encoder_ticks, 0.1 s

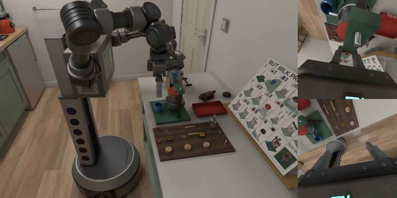R joints -17 142 34 109 -76 48 139, 423 -387 344, 0 0 -100, 0 -100 0, 110. L joints 100 12 -85 97 -53 3 102, 527 -109 209, 13 -66 -74, 98 19 0, 31. Torso joints 643. Base. Camera 403 -1100 768, -2 83 -56, 100 2 -2
1857,3667,2435,3283,1179,2597,3627,110,3182,2182,1078,3157,1440,2085,3205,31,643,0,0,2048

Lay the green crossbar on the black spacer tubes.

1857,3667,2435,3283,1179,2597,3627,110,3175,2184,1075,3160,1443,2078,3203,0,643,0,0,2048
